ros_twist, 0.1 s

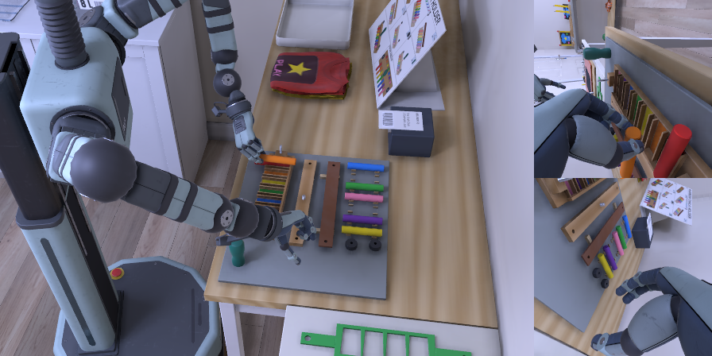R 482 -310 937, 46 -27 -85, 50 87 0, 51, tips 13 8 105, 20 71 105, 5 71 105, -8 34 56. L 423 55 853, 58 -15 -80, 25 97 0, 5, tips 13 -27 104, 14 -51 106, 5 -38 52, -8 -36 47. Base. Camera 379 -1062 1908, 4 70 -71, 100 -9 -4

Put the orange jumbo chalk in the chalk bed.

right_twist: {linear: {x: -0.003, y: 0.002, z: 0.002}, angular: {x: 0.00, y: 0.00, z: 0.00}}
right_gripper: {position: 0.051}
right_thumb: {thumb_x: 0.000, thumb_y: 0.000, thumb_z: 0.000}
right_index: {index_x: 0.000, index_y: 0.000, index_z: 0.000}
right_middle: {middle_x: 0.000, middle_y: 0.000, middle_z: 0.000}
right_ring: {ring_x: 0.000, ring_y: 0.000, ring_z: 0.000}
left_twist: {linear: {x: -0.056, y: 0.011, z: -0.048}, angular: {x: 0.01, y: -0.06, z: -0.02}}
left_gripper: {position: 0.000}
left_thumb: {thumb_x: 0.000, thumb_y: 0.000, thumb_z: 0.000}
left_index: {index_x: 0.000, index_y: 0.000, index_z: 0.000}
left_middle: {middle_x: 0.000, middle_y: 0.000, middle_z: 0.000}
left_ring: {ring_x: 0.000, ring_y: 0.000, ring_z: 0.000}
cmd_vel: {linear: {x: 0.000, y: 0.000}, angular: {z: 0.00}}
